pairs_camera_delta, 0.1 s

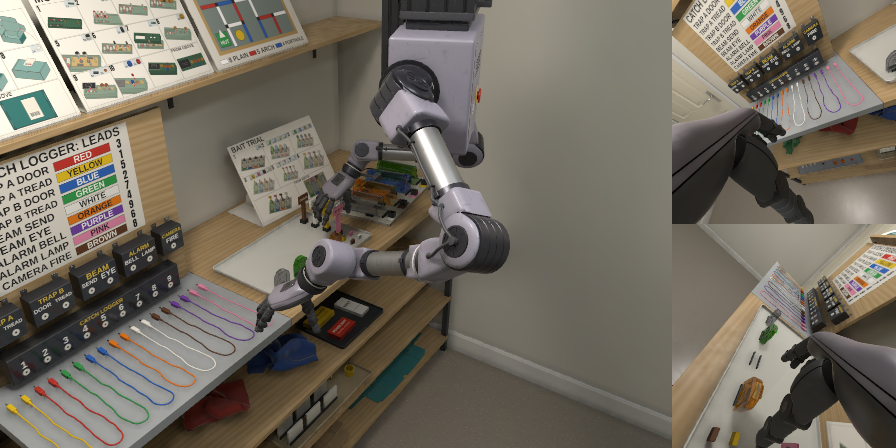R -2 -29 1976, -10 81 57, -76 31 -57, 94, tips 15 -8 124, 25 101 126, 5 101 125, -16 101 122, -38 95 106. L -100 222 1370, 2 88 48, 96 12 -25, 96, tips 15 12 123, 26 -105 124, 5 -106 125, -16 -106 122, -40 -102 103. Base. Camera 1060, -2 -87 -49

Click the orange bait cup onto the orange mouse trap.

R: position x=-4 y=+26 z=+7 rotation rx=-0.4 ry=-2.5 rz=-0.6 grip=+1 thumb thumb_x=+0 thumb_y=+0 thumb_z=+0 index index_x=+0 index_y=+0 index_z=+0 middle middle_x=+0 middle_y=+0 middle_z=+0 ring ring_x=+0 ring_y=-1 ring_z=+0 little little_x=+0 little_y=+3 little_z=-2 | L: position x=+0 y=+0 z=+0 rotation rx=+0.1 ry=+0.0 rz=+0.0
